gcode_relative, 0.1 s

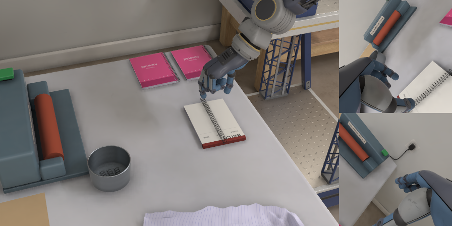R 639 123 271, 0 0 -100, 100 0 0, 81, tips 13 -10 103, 18 89 104, 3 90 105, -11 90 102. L 488 399 99, 2 0 -100, -100 0 -2, 27, tips 13 -12 105, 12 -67 105, 5 -36 63, -9 -34 55. Camera 848 1146 749, -24 -72 -66, -95 31 1

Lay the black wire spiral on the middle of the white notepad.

T1 G91 G1 X0.1 Y-0.3 Z-0.2
T2 G91 G1 X0.0 Y-0.3 Z2.9 A0.0 B0.0 C0.0 S29.5
